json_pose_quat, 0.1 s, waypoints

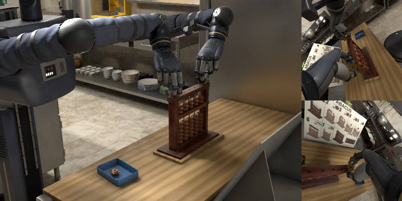R 552 46 231, 0 0 -100, 70 -71 0, 23, tips 15 28 124, 24 66 125, 6 66 125, -10 42 56, -22 41 51. L 593 219 231, 0 0 -100, 9 100 0, 23, tips 16 -28 124, 24 -66 125, 6 -66 124, -10 -41 56, -22 -41 52. Base. Camera 1025 -986 614, -44 83 -34, 89 46 -3
{"right": {"position": [0.552, 0.046, 0.231], "rotation": [0.002, -0.925, -0.380, 0.000], "gripper": 0.023, "thumb": [0.015, 0.028, 0.124], "index": [0.024, 0.066, 0.125], "middle": [0.006, 0.066, 0.125], "ring": [-0.010, 0.042, 0.056], "little": [-0.022, 0.041, 0.051]}, "left": {"position": [0.593, 0.219, 0.231], "rotation": [0.001, -0.043, -0.999, 0.000], "gripper": 0.023, "thumb": [0.016, -0.028, 0.124], "index": [0.024, -0.066, 0.125], "middle": [0.006, -0.066, 0.124], "ring": [-0.010, -0.041, 0.056], "little": [-0.022, -0.041, 0.052]}, "base": [0.000, 0.000, 0.000]}

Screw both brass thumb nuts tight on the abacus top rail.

{"right": {"position": [0.550, 0.044, 0.232], "rotation": [0.000, -0.772, -0.636, 0.001], "gripper": 0.031, "thumb": [0.015, 0.024, 0.124], "index": [0.024, 0.072, 0.125], "middle": [0.006, 0.070, 0.125], "ring": [-0.010, 0.041, 0.058], "little": [-0.022, 0.041, 0.052]}, "left": {"position": [0.593, 0.220, 0.232], "rotation": [0.003, 0.244, -0.970, -0.002], "gripper": 0.031, "thumb": [0.016, -0.023, 0.124], "index": [0.024, -0.071, 0.125], "middle": [0.006, -0.071, 0.125], "ring": [-0.010, -0.041, 0.058], "little": [-0.021, -0.040, 0.053]}}
